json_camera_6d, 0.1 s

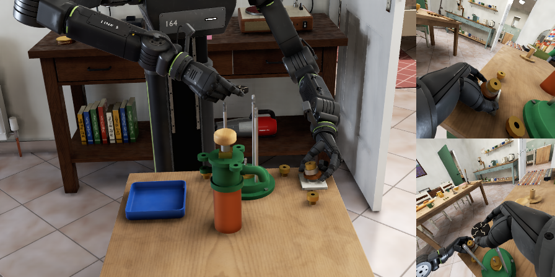R 62 -108 1154, 83 33 46, 31 40 -86, 22, tips 12 15 105, 12 61 105, 5 38 53, -9 36 47, -18 35 43. L 253 82 1257, -62 74 -26, -65 -30 70, 33, tips 13 -8 105, 13 -70 106, 5 -36 62, -8 -33 55, -18 -33 50. Base. Camera 649, -4 -90 -43
{"right": {"position": [0.062, -0.108, 1.154], "rotation": [0.468, -0.855, -0.223, 0.315, 0.398, -0.862], "gripper": 0.022, "thumb": [0.012, 0.015, 0.105], "index": [0.012, 0.061, 0.105], "middle": [0.005, 0.038, 0.053], "ring": [-0.009, 0.036, 0.047], "little": [-0.018, 0.035, 0.043]}, "left": {"position": [0.253, 0.082, 1.257], "rotation": [-0.441, -0.602, -0.666, -0.651, -0.297, 0.699], "gripper": 0.033, "thumb": [0.013, -0.008, 0.105], "index": [0.013, -0.070, 0.106], "middle": [0.005, -0.036, 0.062], "ring": [-0.008, -0.033, 0.055], "little": [-0.018, -0.033, 0.050]}, "base": [0.000, 0.000, 0.000]}

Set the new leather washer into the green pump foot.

{"right": {"position": [0.032, -0.103, 1.150], "rotation": [0.468, -0.855, -0.223, 0.315, 0.398, -0.862], "gripper": 0.007, "thumb": [0.014, 0.030, 0.102], "index": [0.014, 0.047, 0.102], "middle": [0.005, 0.038, 0.053], "ring": [-0.008, 0.035, 0.047], "little": [-0.018, 0.035, 0.042]}, "left": {"position": [0.253, 0.082, 1.256], "rotation": [-0.441, -0.602, -0.666, -0.651, -0.296, 0.699], "gripper": 0.032, "thumb": [0.013, -0.010, 0.105], "index": [0.013, -0.069, 0.106], "middle": [0.005, -0.036, 0.062], "ring": [-0.008, -0.033, 0.055], "little": [-0.018, -0.033, 0.049]}, "base": [0.000, 0.000, 0.000]}
